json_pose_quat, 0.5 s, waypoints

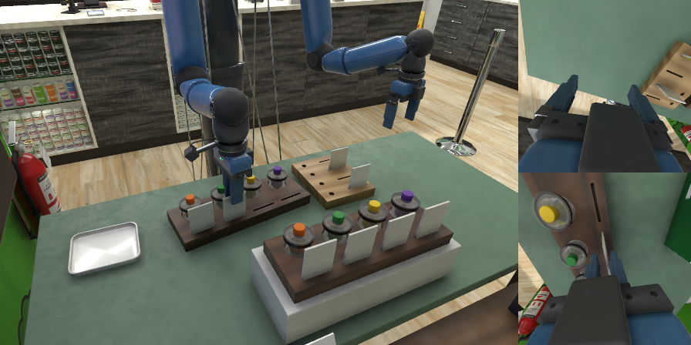R 440 -281 963, 0 0 -100, 100 -7 0, 22. L 455 296 1012, 0 0 -100, 0 -100 0, 94. Base. Camera 1001 -597 1466, -68 47 -56, 56 83 1
{"right": {"position": [0.440, -0.281, 0.963], "rotation": [0.000, -0.730, -0.684, 0.001], "gripper": 0.022}, "left": {"position": [0.455, 0.296, 1.012], "rotation": [0.000, -1.000, 0.000, 0.000], "gripper": 0.094}, "base": [0.000, 0.000, 0.000]}

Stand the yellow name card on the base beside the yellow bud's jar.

{"right": {"position": [0.450, -0.231, 1.004], "rotation": [0.000, -0.733, -0.680, 0.001]}}
